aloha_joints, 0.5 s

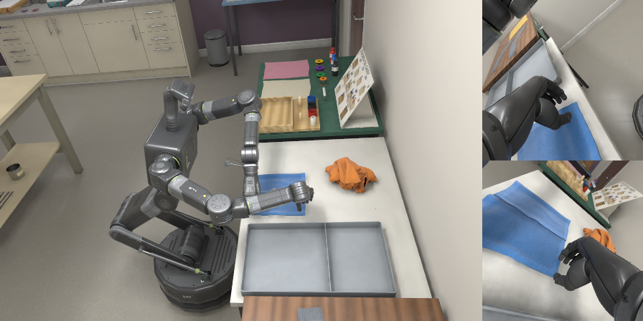R joints 95 33 -80 56 120 -76 -70, 626 -175 54, 0 7 -100, 3 100 7, 29, tips 15 25 124, 21 69 125, 4 68 125, -13 69 122, -28 71 109. L joints 117 1 -108 93 105 -37 3, 409 -180 54, -1 4 -100, -8 100 4, 28, tips 15 -26 124, 21 -68 125, 4 -68 125, -13 -69 121, -28 -71 109. Torso joints 168. Base. Camera 750 -1432 1305, -21 76 -61, 98 17 -13
[2.048, 0.009, -1.892, 1.623, 1.828, -0.641, 0.053, 0.29, 0.015, -0.026, 0.124, 0.021, -0.068, 0.125, 0.004, -0.068, 0.125, -0.013, -0.069, 0.121, -0.028, -0.071, 0.109, 1.657, 0.583, -1.402, 0.980, 2.101, -1.335, -1.216, 0.30, 0.015, 0.025, 0.124, 0.021, 0.069, 0.125, 0.004, 0.068, 0.125, -0.013, 0.069, 0.122, -0.028, 0.071, 0.109, 0.168, 0.000, 0.000, 0.000]

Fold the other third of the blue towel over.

[2.001, -0.010, -1.937, 1.609, 1.778, -0.598, 0.068, 0.29, 0.015, -0.025, 0.124, 0.021, -0.069, 0.125, 0.004, -0.068, 0.125, -0.013, -0.069, 0.121, -0.028, -0.071, 0.109, 1.604, 0.576, -1.395, 0.966, 2.083, -1.302, -1.252, 0.30, 0.015, 0.024, 0.124, 0.021, 0.069, 0.125, 0.004, 0.069, 0.125, -0.013, 0.069, 0.121, -0.028, 0.070, 0.109, 0.167, 0.000, 0.000, 0.000]
